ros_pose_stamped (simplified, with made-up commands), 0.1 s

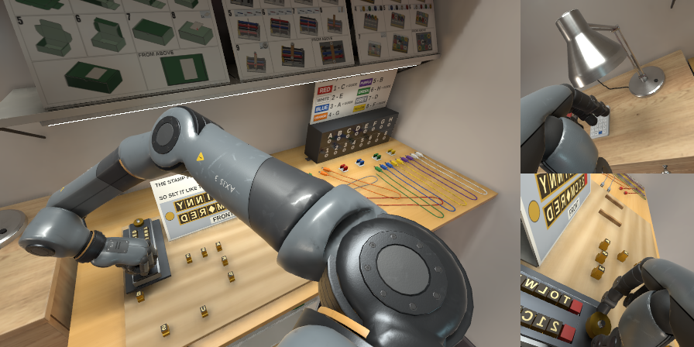R 544 -137 938, 0 -1 -100, -59 -81 1, 11, tips 15 28 123, 25 64 125, 6 45 64, -13 42 57. L 569 209 1302, 0 0 -100, -100 0 0, 96, tips 17 13 122, 29 -106 123, 6 -107 125, -18 -107 121. Base. Head -51 38. Camera 104 -67 1494, 50 -62 -61, -78 -63 0
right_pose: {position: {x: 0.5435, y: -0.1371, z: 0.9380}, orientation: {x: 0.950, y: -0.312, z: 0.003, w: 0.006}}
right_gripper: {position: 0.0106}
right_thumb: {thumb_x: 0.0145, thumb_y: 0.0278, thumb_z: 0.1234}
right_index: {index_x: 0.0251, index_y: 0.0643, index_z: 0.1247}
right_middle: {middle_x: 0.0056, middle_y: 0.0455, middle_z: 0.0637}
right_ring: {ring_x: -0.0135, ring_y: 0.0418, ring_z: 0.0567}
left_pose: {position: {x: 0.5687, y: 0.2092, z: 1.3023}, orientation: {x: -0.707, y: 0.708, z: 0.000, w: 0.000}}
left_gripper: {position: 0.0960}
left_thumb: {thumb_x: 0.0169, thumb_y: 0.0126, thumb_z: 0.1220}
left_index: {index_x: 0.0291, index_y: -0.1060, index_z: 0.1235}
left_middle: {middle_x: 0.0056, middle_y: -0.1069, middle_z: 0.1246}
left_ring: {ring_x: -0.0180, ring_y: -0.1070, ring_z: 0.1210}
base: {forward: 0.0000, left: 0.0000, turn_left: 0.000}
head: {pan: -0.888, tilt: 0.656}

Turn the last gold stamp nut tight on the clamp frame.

right_pose: {position: {x: 0.5459, y: -0.1363, z: 0.9378}, orientation: {x: 0.844, y: -0.536, z: 0.000, w: 0.001}}
right_gripper: {position: 0.0000}
right_thumb: {thumb_x: 0.0194, thumb_y: 0.0411, thumb_z: 0.1203}
right_index: {index_x: 0.0242, index_y: 0.0534, index_z: 0.1216}
right_middle: {middle_x: 0.0056, middle_y: 0.0447, middle_z: 0.0642}
right_ring: {ring_x: -0.0133, ring_y: 0.0418, ring_z: 0.0566}
left_pose: {position: {x: 0.5692, y: 0.2088, z: 1.3022}, orientation: {x: -0.707, y: 0.708, z: 0.000, w: 0.000}}
head: {pan: -0.886, tilt: 0.656}
